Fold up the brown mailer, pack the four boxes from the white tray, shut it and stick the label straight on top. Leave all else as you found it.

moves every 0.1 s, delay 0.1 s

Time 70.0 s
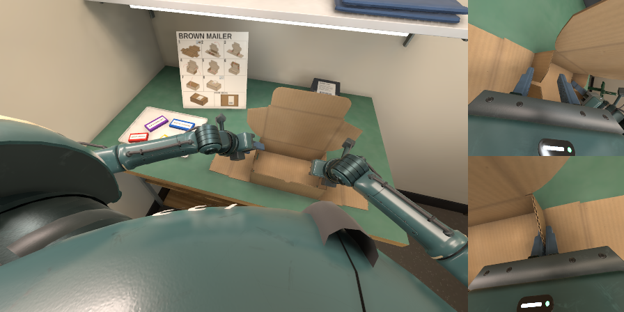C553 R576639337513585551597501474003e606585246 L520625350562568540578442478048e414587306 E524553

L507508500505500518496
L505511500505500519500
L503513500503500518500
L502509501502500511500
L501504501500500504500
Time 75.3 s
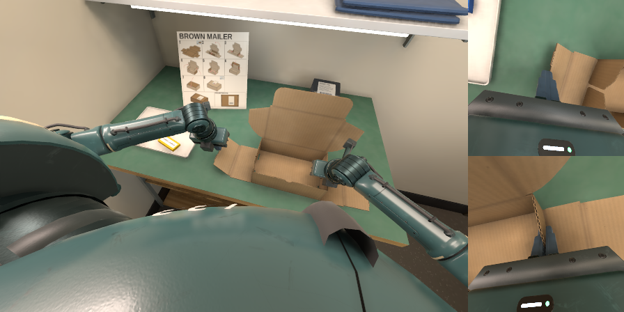C553 R577640337514585551596500474003e606585246 L487632357523592531596484475000e407576310 E524553

R498521497498500500500 L527520488496501486500
L534525487498501491500
L528520491
L507506501
R495520497 L500502501
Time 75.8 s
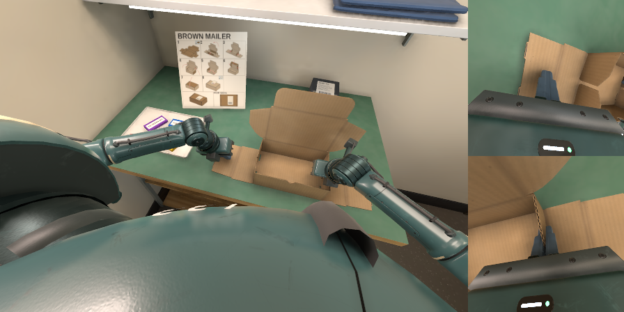C553 R577639337514585551596500473003e605585245 L496639352540587528591467475000e406581306 E524553

hold
hold
hold
L499503502
L498503502
hold
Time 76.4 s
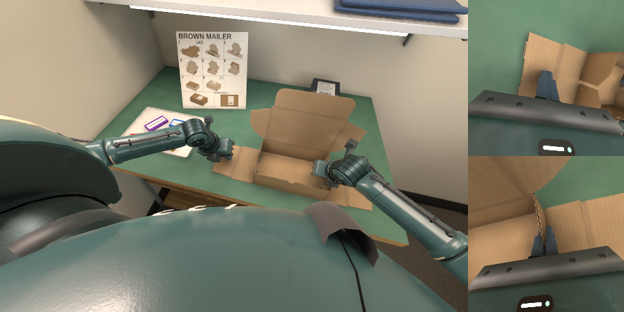C553 R577640337515585551596500472003e606585245 L496640352541587528590466475000e406581306 E524553

hold
hold
L502494501500499500500
L504486501501499499510
L507481501501499495507e496493502
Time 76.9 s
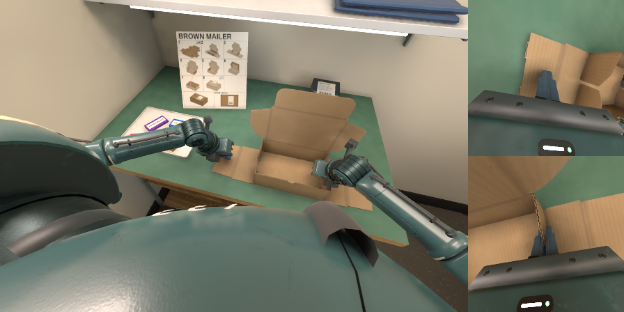C553 R578640337515585551596500472003e606585245 L496639352541587528591466475000e406581306 E524553

L509483501500499491507
L509488501498499486500
L507494501497499483511
L506496502497499481500
L506497502497499481517
